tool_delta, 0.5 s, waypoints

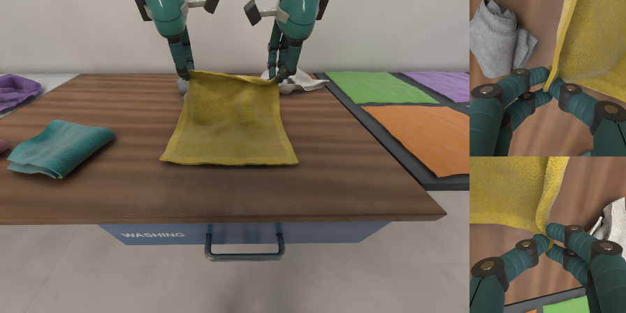R 98 130 390, 0 94 35, -17 -34 92, 0, tips 0 -7 147, 12 6 148, -12 5 147. L -108 125 392, -1 93 36, 18 36 -92, 0, tips 0 8 145, 12 -7 147, -12 -2 147. Base. Head 0 45. Camera 1033, 0 71 71, 100 0 0

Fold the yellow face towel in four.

R500505510501500500500t500520490i500484493m500486493 L501496509498500500500t500483492i500515493m500513493
